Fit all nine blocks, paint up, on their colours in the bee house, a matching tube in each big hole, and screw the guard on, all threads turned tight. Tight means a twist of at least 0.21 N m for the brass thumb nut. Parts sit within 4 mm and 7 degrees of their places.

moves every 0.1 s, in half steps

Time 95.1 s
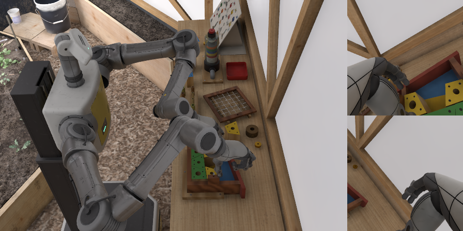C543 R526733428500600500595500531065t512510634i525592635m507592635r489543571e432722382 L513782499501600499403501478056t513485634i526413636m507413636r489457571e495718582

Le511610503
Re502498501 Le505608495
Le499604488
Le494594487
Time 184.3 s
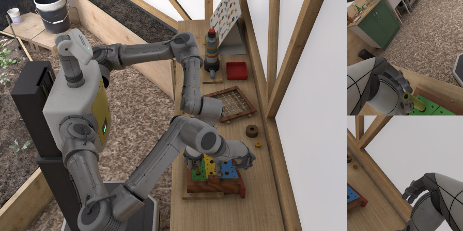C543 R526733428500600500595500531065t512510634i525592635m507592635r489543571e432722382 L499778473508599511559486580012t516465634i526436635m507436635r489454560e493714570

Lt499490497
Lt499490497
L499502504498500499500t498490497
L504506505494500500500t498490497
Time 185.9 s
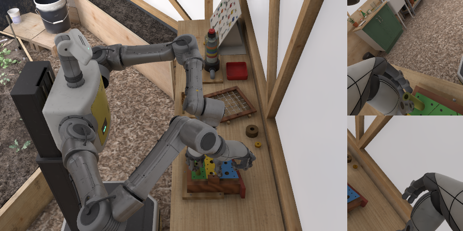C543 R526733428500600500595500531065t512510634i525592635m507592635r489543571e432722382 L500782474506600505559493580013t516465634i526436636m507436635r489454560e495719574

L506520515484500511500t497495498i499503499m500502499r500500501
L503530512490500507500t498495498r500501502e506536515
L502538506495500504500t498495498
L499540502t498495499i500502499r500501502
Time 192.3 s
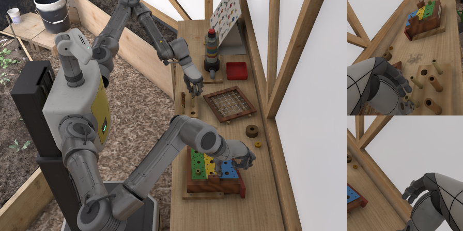C543 R526733428500600500595500531065t512510634i525592635m507592635r489543571e432722382 L501798599500600500438500578015t516466634i525434635m507434635r489457571e429712676

Lt500497500i500505500m500505500
Lt500497500i500505500m500505500
Lt500497500i500505500m500505500
Lt500497500i500505500m500505500
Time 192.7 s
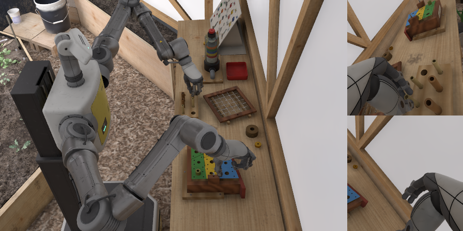C543 R526733428500600500595500531065t512510634i525592635m507592635r489543571e432722382 L501798599500600500438500578006t516463634i525440636m507440636r489457571e429712676

Lt499500500i500503500m500501500
Lt500495499i500502499m500501499r500500499
Lt501490497i499503498m500503498r500500497
L498496501t501488496i499504498m499505497
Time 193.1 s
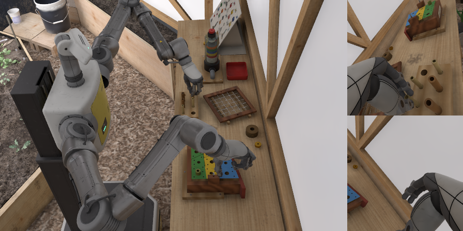C543 R526733428500600500595500531065t512510634i525592635m507592635r489543571e432722382 L501798599500600500438500578004t517462634i526442636m507441635r489457570e429712676

L500478500t500493498i499502499m499503498r500500497
L498454501t500495498i499503499r500500497
L498426499t500495498r500500497
L497408497t500494498i499504498m500504498r500500497
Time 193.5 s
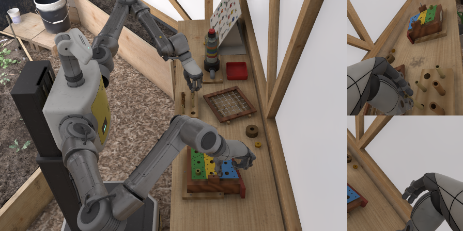C543 R526733429500600500595500531065t512510634i525592635m507592635r489543571e432722382 L501790599500600500438500578003t517461633i526442635m506441635r489457566e425709676

L499402490501498502500
L500406477501496502500t500492498i499505498m500505498r500499497
L505424451501492502500t500491498e529474484
L508446425501488502500t500490497m500505498r500499498
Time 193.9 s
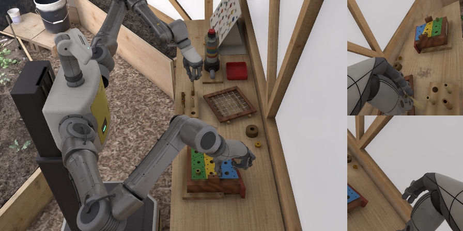C543 R526733429500600500595500531065t512510634i525592635m507592635r489543571e432722382 L501771593500600500435500576002t517461634i526442635m506442635r489456562e425704675

L511468399501482504500t500492498i499504499r500499498
L512482382501478504500t500492498
L514488375501478504500t500491497i499505498r500498499
L512490374499478502500t500490497i499506498m500506498e620484418
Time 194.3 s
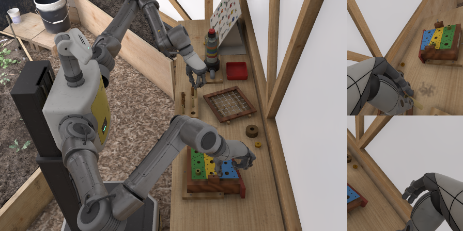C543 R526733428500600500595500531065t512510634i525592635m507592635r489543571e432722382 L505766571496600501425496566002t517460634i526442635m506441635r489454561e446701665

L511492372499476502500t500490497e617480406
L511494372501476502500t500490497e613482393
L512498374501476502500t500490497e606488382
L512500374501476502500t500490497m500506497e594490377
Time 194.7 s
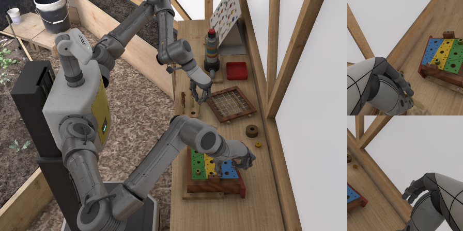C543 R526733428500600500595500531065t512510634i525592635m507592635r489543571e432722382 L507765547494600502416494555002t517460634i526443635m507442636r489453560e469697643

L512502374501478502500t500490497e582492366
L512506374501478504500t500490497e571494361
L512508376501478504500t500490497e557496359
L512510376501476502500t500490497e546500356
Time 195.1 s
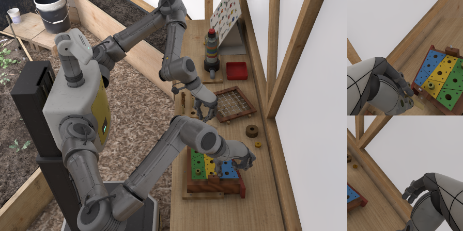C543 R526733428500600500595500531065t512510634i525592635m507592635r489543571e432722382 L510767517490599502408490538002t517460634i526443635m507442636r489453560e484694614

L513514378501476502500t500490497e535508355
L513516378501478502500t500490497e523512356
L513518380502478501500t500490497
L513516386502478501500t500490497
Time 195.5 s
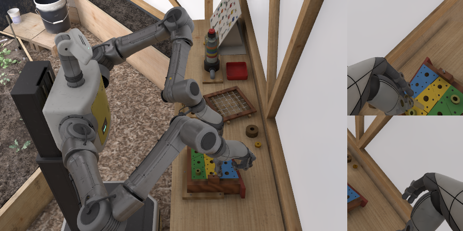C543 R526733428500600500595500531065t512510634i525592635m507592635r489543571e432722382 L513770494488599502404488524002t517460634i526443635m507442636r489453560e489696584

L510518405501482502500t500490497i498504499
L507520431500486500500t500490497
L506526463t500490497
L502532485t500490497i499505498e501520473
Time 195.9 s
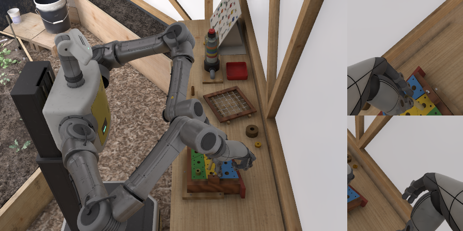C543 R526733428500600500595500531065t512510634i525592635m507592635r489543571e432721382 L515775475486599502402486512002t517460634i525443636m507442636r489453560e489701565

L501522498498498501500t500490497
L501506502t500490497
Lt500490497
Lt500490497
